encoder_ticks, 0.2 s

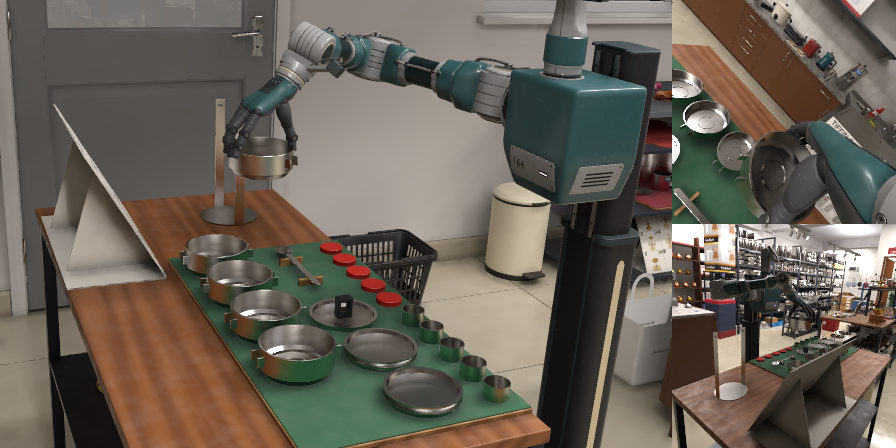R joints 99 69 -84 113 77 -67 33, 544 -231 274, 5 1 -100, 97 25 5, 96, tips 15 -19 119, 22 114 120, 4 114 122, -12 112 120, -28 104 102. Torso joints 657. Base. Camera 1129 1317 737, -41 -85 -34, -91 41 5
3171,2833,1088,3333,2926,1282,2418,96,15,-19,119,22,114,120,4,114,122,-12,112,120,-28,104,102,657,0,0,2048

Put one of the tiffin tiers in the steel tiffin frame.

3226,2890,1063,3305,2960,1256,2381,96,12,2,124,20,95,126,4,104,124,-11,104,122,-28,105,102,654,0,0,2048
